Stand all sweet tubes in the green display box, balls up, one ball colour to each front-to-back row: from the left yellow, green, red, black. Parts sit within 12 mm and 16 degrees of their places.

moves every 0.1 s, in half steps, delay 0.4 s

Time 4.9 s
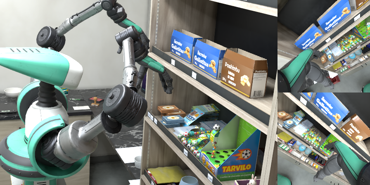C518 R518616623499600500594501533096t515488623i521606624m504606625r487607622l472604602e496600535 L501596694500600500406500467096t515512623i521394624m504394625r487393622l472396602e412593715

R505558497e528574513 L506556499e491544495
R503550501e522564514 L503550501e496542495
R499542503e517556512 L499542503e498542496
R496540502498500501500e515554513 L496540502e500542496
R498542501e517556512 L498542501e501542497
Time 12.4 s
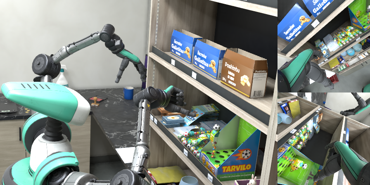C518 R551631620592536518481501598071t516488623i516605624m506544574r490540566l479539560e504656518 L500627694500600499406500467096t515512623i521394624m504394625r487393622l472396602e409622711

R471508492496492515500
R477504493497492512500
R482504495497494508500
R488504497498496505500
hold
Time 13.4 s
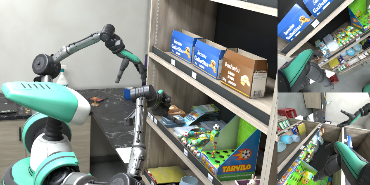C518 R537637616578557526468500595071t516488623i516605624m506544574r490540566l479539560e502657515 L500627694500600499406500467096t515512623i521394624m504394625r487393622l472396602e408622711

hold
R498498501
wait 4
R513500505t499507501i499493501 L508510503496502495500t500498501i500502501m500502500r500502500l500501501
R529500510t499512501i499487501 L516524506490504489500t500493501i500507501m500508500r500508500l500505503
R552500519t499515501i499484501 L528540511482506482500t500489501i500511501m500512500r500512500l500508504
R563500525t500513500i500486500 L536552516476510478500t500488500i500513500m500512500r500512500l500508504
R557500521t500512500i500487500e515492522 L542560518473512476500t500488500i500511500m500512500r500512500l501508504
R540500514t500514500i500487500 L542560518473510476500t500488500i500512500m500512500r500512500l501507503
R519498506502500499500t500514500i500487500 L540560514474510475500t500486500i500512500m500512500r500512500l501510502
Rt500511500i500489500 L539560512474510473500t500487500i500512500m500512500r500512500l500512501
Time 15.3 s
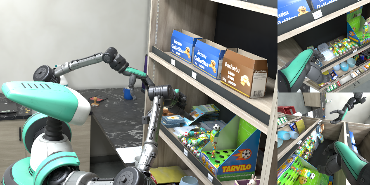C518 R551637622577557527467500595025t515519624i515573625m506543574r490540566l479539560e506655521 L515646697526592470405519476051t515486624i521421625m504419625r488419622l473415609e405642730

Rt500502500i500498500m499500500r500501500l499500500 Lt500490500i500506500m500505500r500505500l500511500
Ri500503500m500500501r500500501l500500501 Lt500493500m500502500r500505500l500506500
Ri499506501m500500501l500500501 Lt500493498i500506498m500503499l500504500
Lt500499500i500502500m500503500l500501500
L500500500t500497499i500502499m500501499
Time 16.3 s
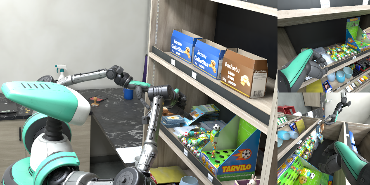C518 R551636622578557527467500595017t515524624i515570625m506543574r490540566l479539560e506655521 L522657699537581454407530478006t515464624i521444625m504443625r487443622l472440609e405654736

R501500502498500501500e530534530 Lt499505502i500496501m500498501
Re530532534
Re531538536
R498500501e529540542 Lt500502501e500500500
Re532542551
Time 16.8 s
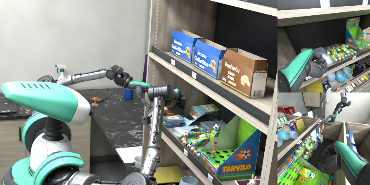C518 R551636621577557527467499594017t515524624i515570625m506543574r490540566l479539560e511661525 L522657699537581454407530478000t515460623i521446625m504444625r487443622l472440609e405654736

R501502502500500500500
hold
hold
hold
hold
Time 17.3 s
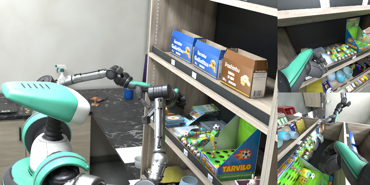C518 R551637622577558527467499594017t515524624i515570625m506543574r490540566l479539560e519671535 L522657699537581454407530478005t515463624i521443625m504443625r487443622l472440609e405654736

R509504496500504496500
R519508493502508490500
R534514488503516483500
R546516484505520478500
R551518482506522475500
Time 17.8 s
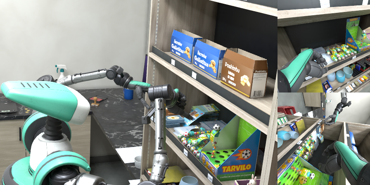C518 R551636622577557527467500594017t515524624i515570625m506543574r490540566l479539560e519671536 L522657699537581454407530478005t515463625i521443625m504443625r487443622l472440609e405654736

R551518482506522475500
R541516484504518480500
R529510491502512486500
R513504496
R504502500500502496500
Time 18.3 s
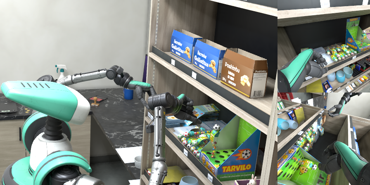C518 R561639618588545517480501598017t515524624i515570625m506543574r490540566l479539560e517676530 L522657699537581454407530478005t515463625i521443625m504443625r487443622l472440609e405654736

R500500500
hold
hold
R507500501
R516500501
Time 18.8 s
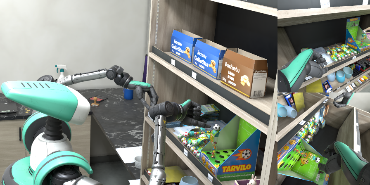C518 R567641616593534510490500599017t515524624i515570625m506543574r490540566l479539560e516679527 L522657699537581454407530478005t515463625i521443625m504443625r487443622l472440609e405654736

R529502504501500502500
R534504506
R532510507
R524514504
R514512502
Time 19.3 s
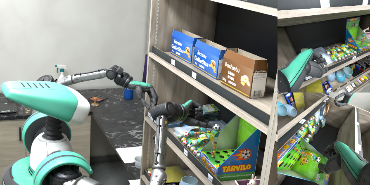C518 R569642616594534509490500599017t515524624i515570625m506543574r490540566l479539560e516679528 L522657699537581454407530478005t515463625i521443625m504443625r487443622l472440609e405654736

R508508498
R504504498
hold
hold
Rt500506500i500496500
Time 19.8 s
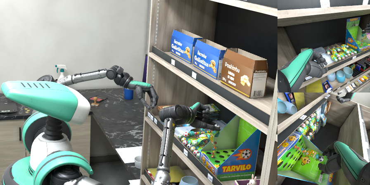C518 R576644617593535510490500599017t515524624i515570625m506543574r490540566l479539560e517680530 L522657699537581454407530478005t515463625i521443625m504443625r487443622l472440609e405654736

hold
Ri500495500
Rt500505500i500495500
Rt500504500i500495500
Rt500501500i500499500
R500500500i500499499m500500499r500500499l500500499
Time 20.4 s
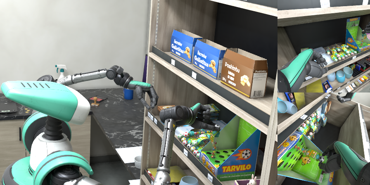C518 R576645617593535510490500599011t515529624i515567625m506543574r490540566l479539560e517681529 L522657699537581454407530478005t515463625i521443625m504443625r487443622l472440609e405654736

Rt500500499
Rr500500498
Rm500500499
hold
Rl501500499
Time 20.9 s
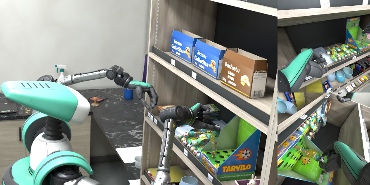C518 R576645617593535510490500599009t515530625i515565625m506543574r490540566l478539559e517681529 L522657699537581454407530478005t515463625i521443625m504443625r487443622l472440609e405654736

hold
hold
Rt500499500i500501500l499500501
hold
Rt500498500i500502500
Rt500497500i500503500
Rt500497500m500500501r500500501l501500500
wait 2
Ri500501500m500500501r500500501l500500501
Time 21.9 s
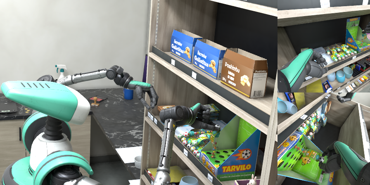C518 R576645617593535510490500599011t515528624i515565625m506544573r490540564l478539559e517681529 L522657699537581454407530478005t515463625i521443625m504443625r487443622l472440609e405654736

R502500499
hold
R502502499
Ri500501500
Rt501505500i500496500l501500500
hold
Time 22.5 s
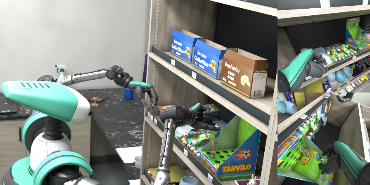C518 R576645617593535509490500599016t515525624i515569625m506544574r490540566l478539560e517681529 L522657699537581454407530478005t515463625i521443625m504443625r487443622l472440609e405654736

Rt500504500
Rt500504500i500496500
Rt500500499i500499500
Rm500500499r500500499l500500499
hold
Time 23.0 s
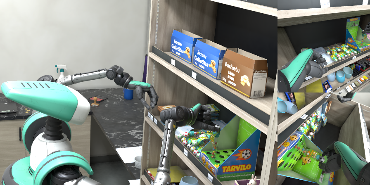C518 R577645617593535510490500599011t515529624i515566625m506544574r490540566l479539560e517681529 L522657699537581454407530478005t515463625i521443625m504443625r487443622l472440609e405654736

Rt500501500m500500498
Ri500499500l500500499
hold
Rr500500499
hold
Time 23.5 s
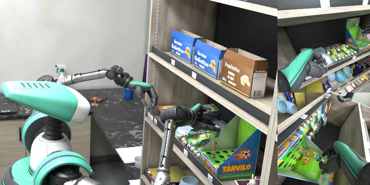C518 R577645617593535510490500599011t515529623i515565625m507544574r490540565l479539559e517681529 L522657699537581454407530478005t515463625i521443625m504443625r487443622l472440609e405654736

Rt500501500r500501500
R503500501t500499500i500501500r500500501
Rt500498500i500502500
R500500500t500497500i500503500
Ri500503500
Rt500498500m500500501l500500501
hold
Rm500500502r500500501
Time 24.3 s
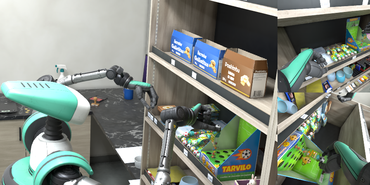C518 R577645617593535509490500599012t515528624i515566626m507544572r491540565l479539558e517681529 L522657699537581454407530478005t515463625i521443625m504443625r487443622l472440609e405654736

hold
R503500501
hold
R503500501t500502501i499496500
Rt500504501i499494500
Rt500504500i500494500
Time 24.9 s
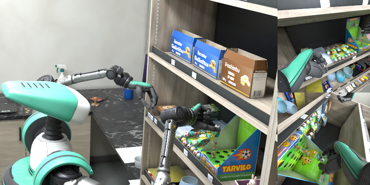C518 R577645617593535510490500599016t515526624i516569626m507543574r491540566l479539559e517681529 L522657699537581454407530478005t515463625i521443625m504443625r487443622l472440609e405654736

R500500500t500506500i501493500
Rt500502499i500497499
Rt500502499m500500499r500500499
Ri500498499l500500499
Rm500500498
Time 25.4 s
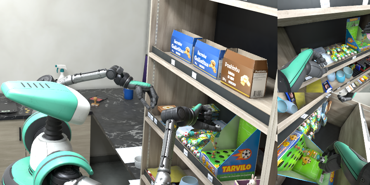C518 R577645617593535509490500599011t515528625i515565626m507543574r491540566l479539559e517681529 L522657699537581454407530478005t515463625i521443625m504443625r487443622l472440609e405654736

hold
hold
Rt501504499i501496499r499501499
Rt501509498i501492498m500500499r499501498l501501499
R496496500501502497500t501513497i502487496m500500497r500500497l501501497
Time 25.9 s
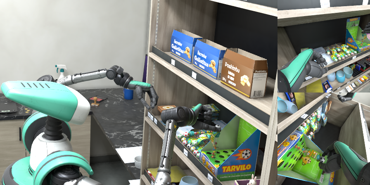C518 R577645617593535510490500599011t515528624i515564626m507544573r491540565l478539558e517681529 L522657699537581454407530478005t515463625i521443625m504443625r487443622l472440609e405654736

R488492499503504492500t501514497i502487496r500500497
R479486497505504487500i502487496m500500497r500500497
R472480493506506484500m500500497r500500497l500500498
R467476492507508479500m500500497l500500498
R464474491508510476500t501513496m500500497r500501497l500500498
R463468491509510478500
R462464490508508480500m500500497r500501498l500501498
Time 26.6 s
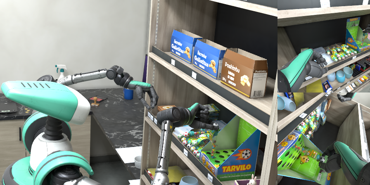C518 R575643617596529508492498600009t515530624i515563625m507544569r490541561l479540555e516682528 L523657699537581454407530478005t515463625i521443625m504443625r487443622l472440609e405654736

R458464487504504485500
R457468481500502487500m500501497r500501498
R461478466499502489500
R470492448498500492500
R488500435498500496500
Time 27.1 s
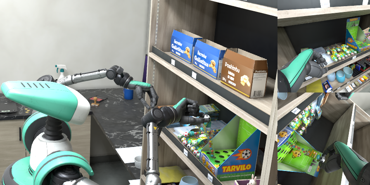C518 R566635614599510502499492600009t515530624i515563625m507544565r490541558l478541552e514682525 L522657699537581454407530478005t515463625i521443625m504443625r487443622l472440609e405654736

R504500429
R511498439
R509498455
R505498478
R503500492
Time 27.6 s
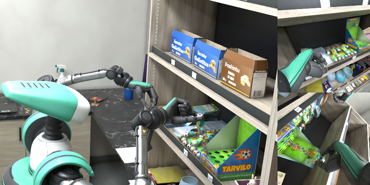C518 R559631602600503501499493600010t515530624i515563625m507545563r490542556l478541552e506681514 L522657699537581454407530478005t515463625i521443625m504443625r487443622l472440609e405654736

hold
hold
hold
hold
hold
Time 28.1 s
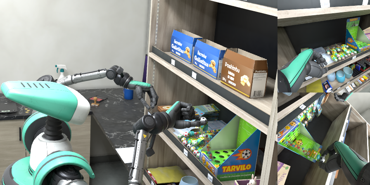C518 R560631595600503501499493600010t515530624i515563625m507545563r490542556l478541552e498680506 L522657699537581454407530478005t515463625i521443625m504443625r487443622l472440609e405654736

hold
hold
hold
R500500500
R503508507501500493500t501511497i502488496r499501499l500501499
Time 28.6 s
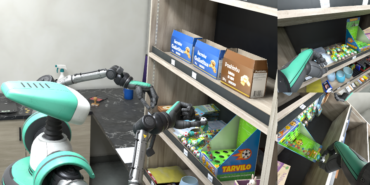C518 R561631594600503501499493600010t515530624i515563625m507545563r490542556l478541552e498680506 L522657699537581454407530478005t515463625i521443625m504443625r487443622l472440609e405654736

R507514514502500486500t501510497i502489497
R523516520502500486500i501490497
R539510521502500490500t501509498i501491498
R555506522
R562504519
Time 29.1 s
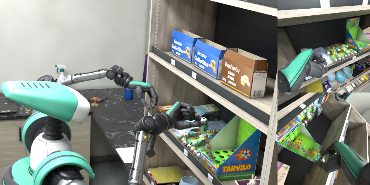C518 R561632595600500501499492600010t515529624i515563625m507545563r490543556l478542551e497680506 L522657699537581454407530478005t515463625i521443625m504443625r487443622l472440609e405654736

R564502518
R562500517t501508498i501491497
R559498516499500498500
R559500516
R551500513
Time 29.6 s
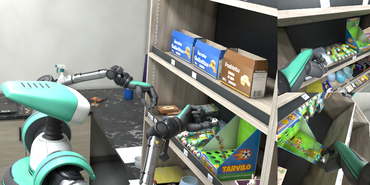C518 R573634600600495501499491600010t515529624i515563626m507545563r489543556l478542551e503685511 L523657699537581454407530478005t515463625i521443625m504443625r487443622l472440609e405654736

R540500509
R521498506
hold
hold
hold
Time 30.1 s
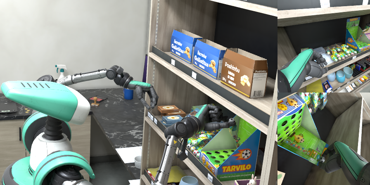C518 R587634604600494501499492600010t516529624i515563625m507545563r489543556l478542551e510687519 L522657699537581454407530478005t515463625i521443625m504443625r487443622l472440609e405654736

hold
hold
hold
hold
hold
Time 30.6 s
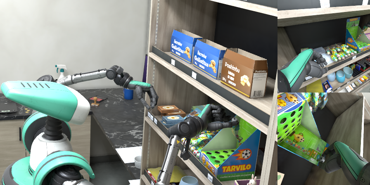C518 R589634605600494501498492600010t516529624i515563625m507545563r489543556l478542551e511687521 L522657699537581454407530478005t515463625i521443625m504443625r487443622l472440609e405654736

hold
R502500499
R503502496
R505504496
R504506494
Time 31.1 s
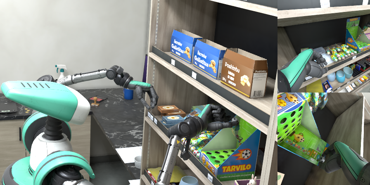C518 R589634605600494501498492600010t516529624i515563625m507545563r489543556l478542551e511687521 L522657699537581454407530478005t515463625i521443625m504443625r487443622l472440609e405654736

R503508496t500508498i501493498m500500501r500500501l501500501
R502510499
R500512500
R500514500
R498514501
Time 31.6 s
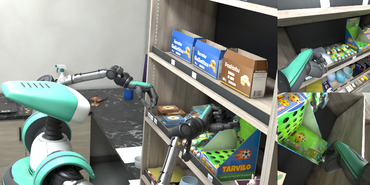C518 R590635604600494501499492600010t516529624i515563625m507545563r489543556l478542551e511687520 L522657699537581454407530478005t515463625i521443625m504443625r487443622l472440609e405654736

R498514501
R497512499
R499508498
hold
R500500500
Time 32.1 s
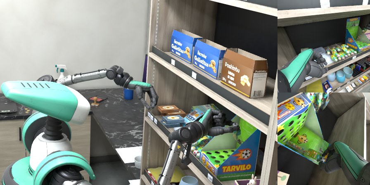C518 R590639604600494501498492600010t515529624i515564625m507545563r490543557l478542552e510689519 L522657699537581454407530478005t515463625i521443625m504443625r487443622l472440609e405654736

hold
hold
hold
hold
hold
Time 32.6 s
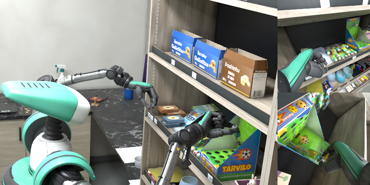C518 R590640604600494501498492600010t515529624i515564625m507545563r490543557l478542552e509689518 L522657699537581454407530478005t515463625i521443625m504443625r487443622l472440609e405654736

hold
hold
hold
R504496505500506504500
R511494508500514509500
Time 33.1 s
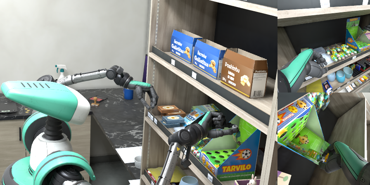C518 R590640604600494501498492600010t515529624i515564625m507545563r490543557l478542552e509689518 L522657699537581454407530478005t515463625i521443625m504443625r487443622l472440609e405654736

R518492514501522515500
R524490517502526519500
R527488518501530520500
R526490516501530520500
R525492515499530521500
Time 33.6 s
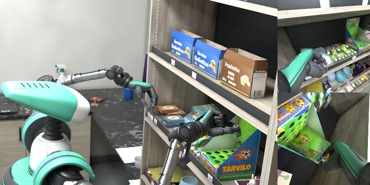C518 R591640605600498495505492600010t515529624i515564625m507545563r490543557l478542552e511689521 L522657699537581454407530478005t515463625i521443625m504443625r487443622l472440609e405654736

R525494515499528521500
R525502515498524519500
R524514513497518517500
R523526507496510515500
R520530504497504512500
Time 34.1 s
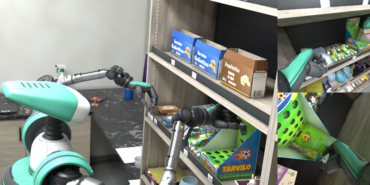C518 R598638608594516470531495595010t515529624i515564625m507545563r490543557l478542552e521684538 L522657699537581454407530478005t515463625i521443625m504443625r487443622l472440609e405654736

R513524500498500510500
R506516499t500506499i501494499
R502506499499498503500t500502500i500498500
Rt500499500i500501500
Rt500498500i500501500
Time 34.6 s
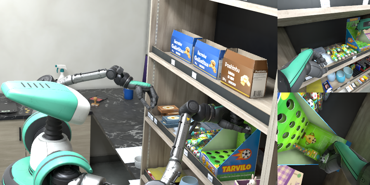C518 R604644610587527460541502591010t515529624i515564625m507545563r490543557l478542552e524679549 L522657699537581454407530478005t515463625i521443625m504443625r487443622l472440609e405654736

Rt500498500i500502500
Rt500498500
Ri500502500
Rm500498504r500498503l500499501
Rm499500506r500499503l501497503
